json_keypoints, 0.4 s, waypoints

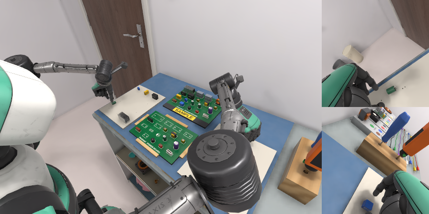R 671 -269 60, 0 0 -100, 0 -100 0, 21, tips 15 21 124, 15 71 125, 7 44 74, -10 40 66, -21 39 59. L 479 330 81, 1 -1 -100, 0 -100 1, 14, tips 14 -27 124, 16 -68 126, 6 -44 74, -10 -40 66, -21 -39 59. Base. Camera 219 -349 551, 51 57 -64, 69 -72 -10
{"right": {"points": [670.9, -268.9, 179.8, 671.1, -248.6, 59.7, 671.1, -289.8, 59.8], "thumb": [15.2, 21.3, 124.3], "index": [15.3, 71.4, 125.5], "middle": [6.7, 43.6, 74.0], "ring": [-9.9, 40.0, 65.8], "little": [-21.1, 39.2, 59.3]}, "left": {"points": [478.7, 331.6, 200.5, 479.3, 313.1, 80.7, 479.4, 347.3, 80.3], "thumb": [14.3, -26.7, 124.4], "index": [15.6, -68.0, 125.9], "middle": [5.9, -43.9, 74.1], "ring": [-10.0, -40.3, 65.8], "little": [-21.2, -39.1, 59.4]}, "base": [0.0, 0.0, 0.000]}

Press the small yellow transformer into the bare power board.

{"right": {"points": [670.7, -268.6, 179.7, 670.9, -248.3, 59.6, 670.9, -289.6, 59.7], "thumb": [15.2, 21.6, 124.3], "index": [15.2, 71.3, 125.5], "middle": [6.7, 43.6, 74.1], "ring": [-9.9, 40.2, 65.4], "little": [-20.7, 39.3, 59.0]}, "left": {"points": [456.6, 339.5, 192.1, 483.7, 323.7, 75.5, 484.7, 350.7, 75.2], "thumb": [15.4, -29.1, 124.3], "index": [15.6, -64.5, 125.7], "middle": [6.0, -42.9, 74.1], "ring": [-10.0, -40.3, 66.8], "little": [-20.9, -39.2, 59.3]}, "base": [0.0, -0.1, 0.000]}
